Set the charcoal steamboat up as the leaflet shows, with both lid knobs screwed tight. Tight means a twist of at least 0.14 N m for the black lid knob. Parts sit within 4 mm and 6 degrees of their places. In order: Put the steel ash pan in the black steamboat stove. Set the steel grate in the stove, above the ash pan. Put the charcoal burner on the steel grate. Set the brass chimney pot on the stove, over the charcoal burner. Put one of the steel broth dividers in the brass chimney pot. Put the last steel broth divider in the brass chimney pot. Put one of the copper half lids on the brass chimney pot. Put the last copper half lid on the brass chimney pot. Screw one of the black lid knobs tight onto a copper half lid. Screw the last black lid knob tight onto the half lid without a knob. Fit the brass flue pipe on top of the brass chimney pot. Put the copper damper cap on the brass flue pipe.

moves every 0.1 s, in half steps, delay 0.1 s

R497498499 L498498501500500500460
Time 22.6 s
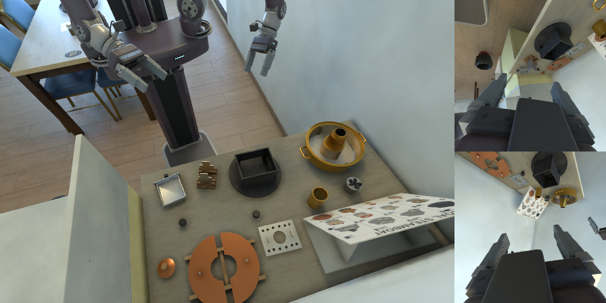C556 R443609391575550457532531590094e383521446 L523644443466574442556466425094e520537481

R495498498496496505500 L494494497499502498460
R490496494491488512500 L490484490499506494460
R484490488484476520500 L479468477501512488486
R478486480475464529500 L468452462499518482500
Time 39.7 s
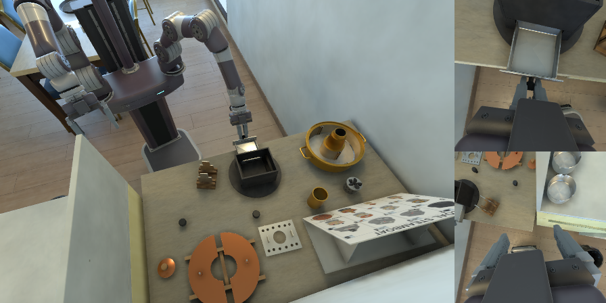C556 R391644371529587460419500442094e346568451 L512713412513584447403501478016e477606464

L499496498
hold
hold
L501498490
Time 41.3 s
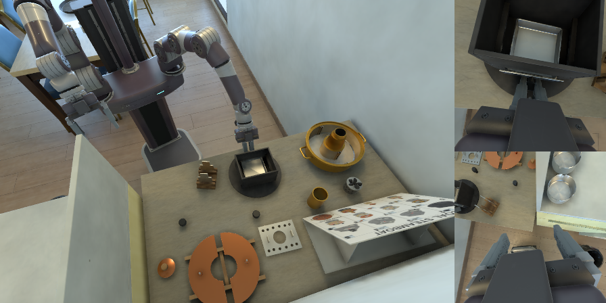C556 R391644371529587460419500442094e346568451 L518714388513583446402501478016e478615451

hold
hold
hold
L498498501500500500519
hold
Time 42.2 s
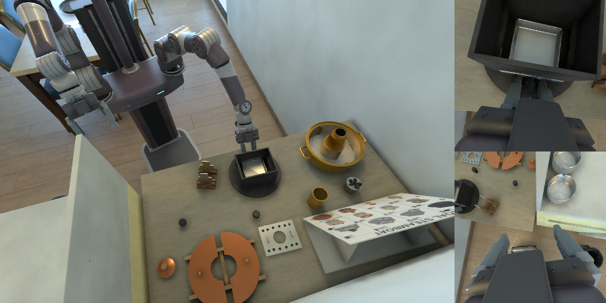C556 R391644371529587460419500442094e346568451 L518714387512583446402501478035e478615451

R520526491500506500460 L496468514
R534542484500508500469 L494452519
R547556477500512500500 L493438517502498499500
R555566471500514500500 L490434510503492501500
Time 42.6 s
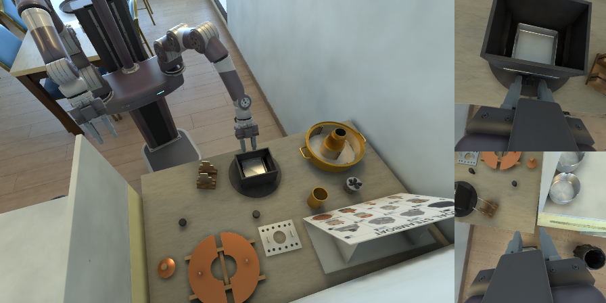C556 R398653367526587458415500447030e352569442 L517704391513583446403501478035e475606455

R558572469499514498500 L487432493505488502540
R558574469499516498500 L485434472506486503540
R555572468499516498500 L482440450506482503540
R553572464502514499500 L483448434508480502516
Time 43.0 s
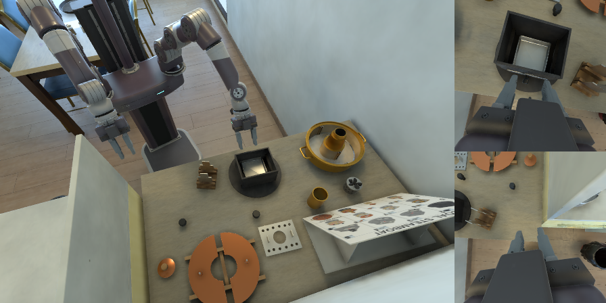C556 R411669360520588456409500458030e365576427 L514690385517585451406500467077e468599454

R554574462502514499500 L483456427508480502500
R552572461499514498500 L487466430506482503500
R551572459499516498500 L490472444504486503500
R551572459500516500500 L493482465503492501500
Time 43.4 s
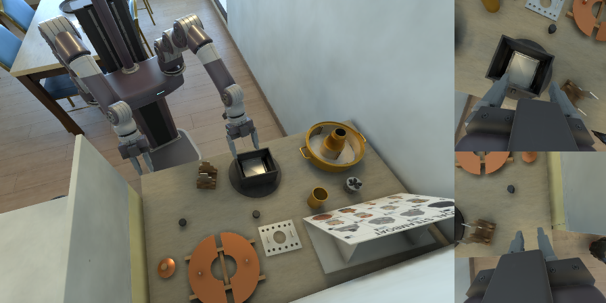C556 R423686351515588456405500468030e379589415 L512682370521588458410500455084e464604446

R547566461499514498500 L495490482500496500500
R542562464497512499500
R533548473497510499500
R522530481499508498500
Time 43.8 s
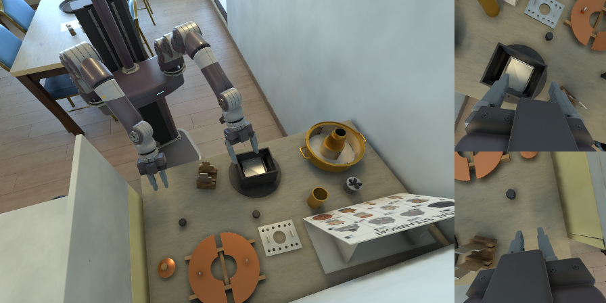C556 R432700343510588454403500478030e389604407 L511681367522588459411500454084e463605445

R510514490
R503504496
hold
hold
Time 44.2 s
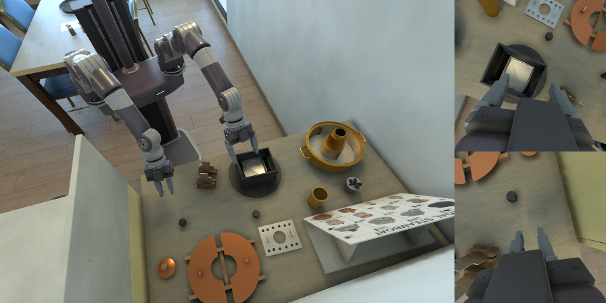C556 R434702341510588454402500479030e391606406 L511681367522588458411500454084e463605445

hold
hold
hold
R497498499
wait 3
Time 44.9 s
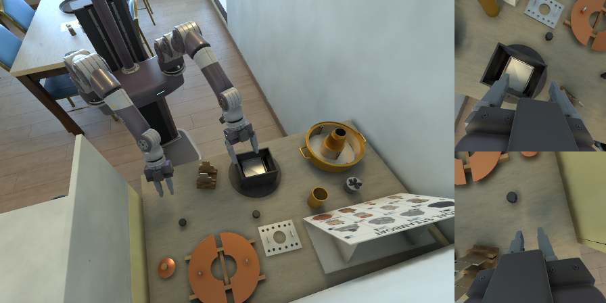C556 R434702341510588454402500479030e391607406 L511681367522588458411500454084e463605445

B501502500
B506506500
B512513500
B518521500
B523528500
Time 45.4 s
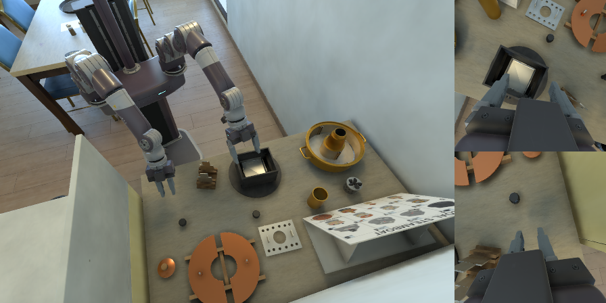C556 R440702340510588454402501479030e398607404 L518681366522588458411501454084e470605443

B529533501
B533538501
B537543500
B540546500
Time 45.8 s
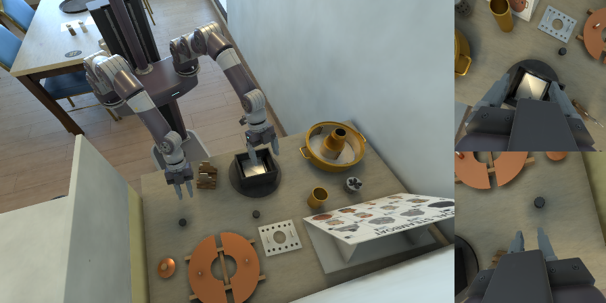C556 R462702336510588454402500479030e419607400 L540681362522588458411500454084e492605440

B543549501
B544551501
B544551500
B544551500
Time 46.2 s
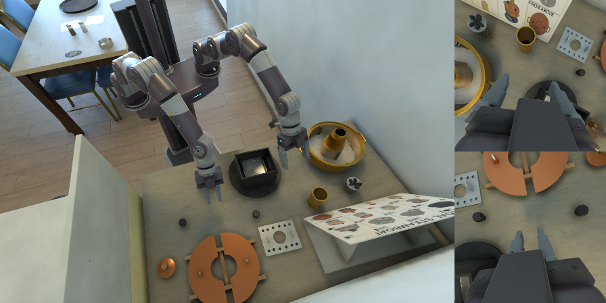C556 R488702331510588454402500479030e448607395 L565682358522588459411500454084e521605435

B544551501
B541548501
B539545501
B535540500
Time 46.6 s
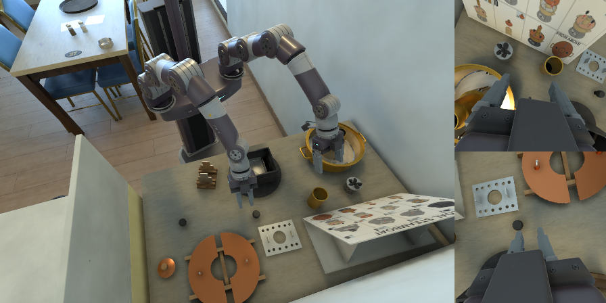C556 R520702326510588454402500479030e476606391 L597681353522588459412500453084e548605430

B530535500
R492496502500500500500 B526531500
B521524501
R496498502 B515517501
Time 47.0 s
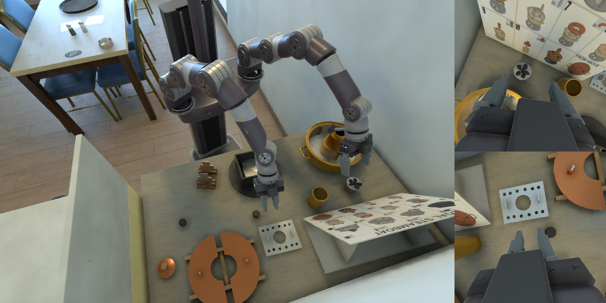C556 R537702323510588454402500479030e494606388 L615681350522588458412500453084e566605427

B509510500
hold
hold
hold
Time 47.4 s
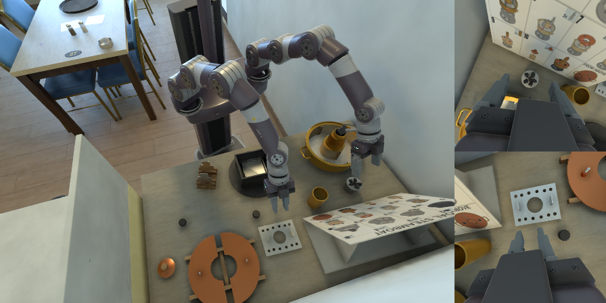C556 R540702322510588454402500479030e497606387 L618681349522588459412500453084e569605426

hold
hold
hold
hold
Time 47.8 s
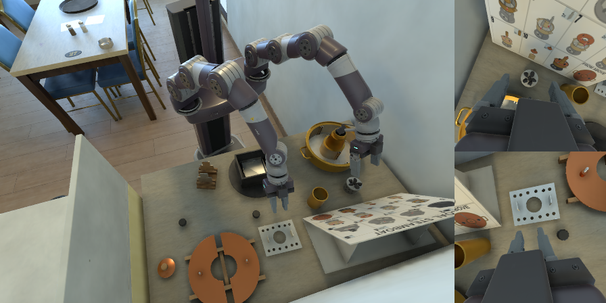C556 R540702322510588454402500479030e497607387 L618681349522588459412500453084e569605426

hold
hold
hold
R503498494
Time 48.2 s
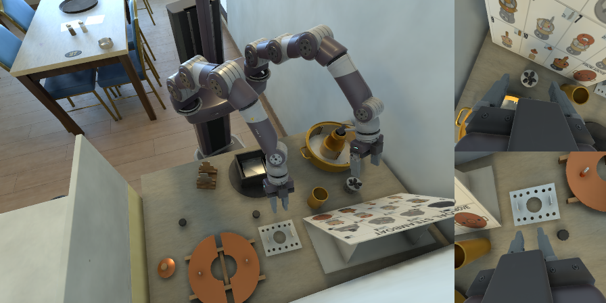C556 R540702322510588454402500479030e497607387 L618681349522588459412500453084e569605426

R509498484
R518498465
R526500452
R530498445
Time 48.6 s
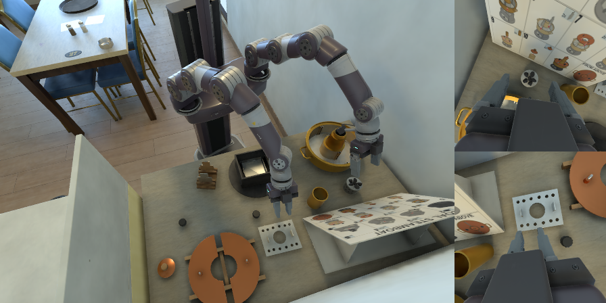C556 R545702313510589454402500479030e499612383 L618681349522588459412500453084e569605426

R531498447
R522498461
R513498477
R506496490
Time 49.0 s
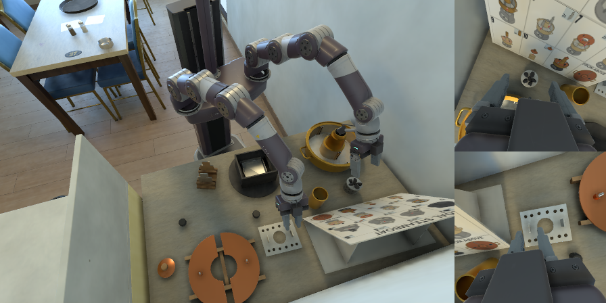C556 R550702306510589455402500479030e501622379 L618681349522588459412500453084e569605426

hold
hold
hold
R499510498
R499526494500502500500
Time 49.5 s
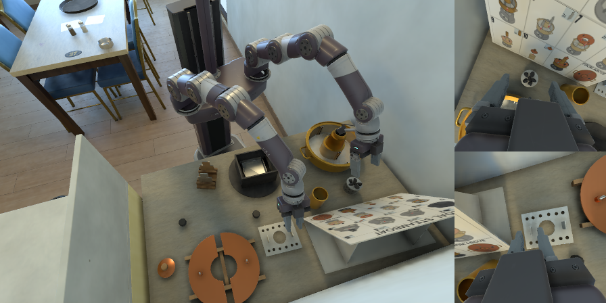C556 R550703305510588454402500479030e502623378 L618681349522588459412500453084e569605426

R501546490
R504556486
R501548490
R500532496
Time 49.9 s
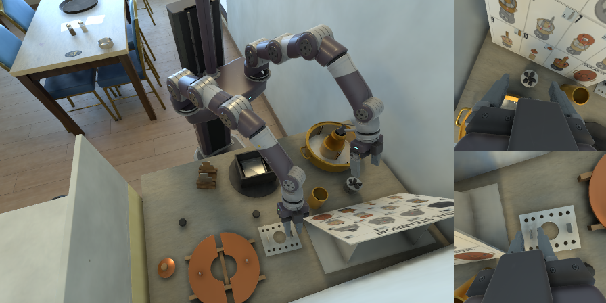C556 R551713303509589455402500480030e503634376 L618681349522588459412500453084e569605426

R498516501
hold
hold
R498498501499500498470
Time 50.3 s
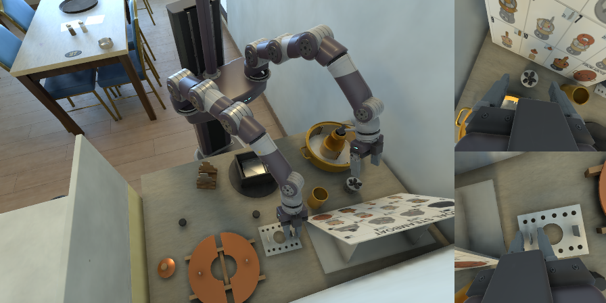C556 R551716302509588454402500480030e503636376 L618681349522588459412500453084e569605426

hold
hold
hold
hold
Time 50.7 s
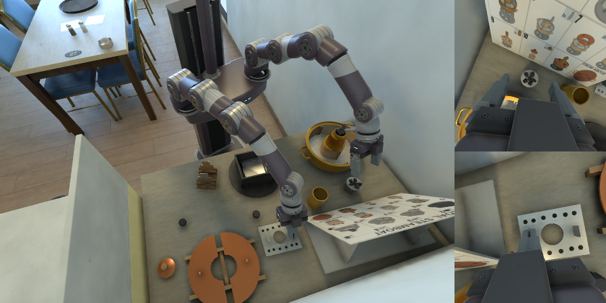C556 R551716302510588454402500479004e503636376 L618681349522588459412500453084e569605426

hold
R499484503
R497470504
R497448504
R495434512
R493428529
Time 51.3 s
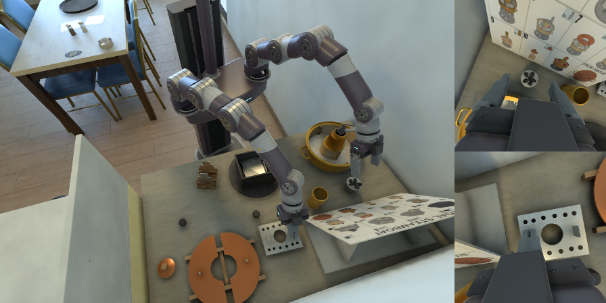C556 R551709303511588454402501480004e502628377 L618681349522588459412500453084e569605426

R486434551
R481440569
R478444585
R477450592
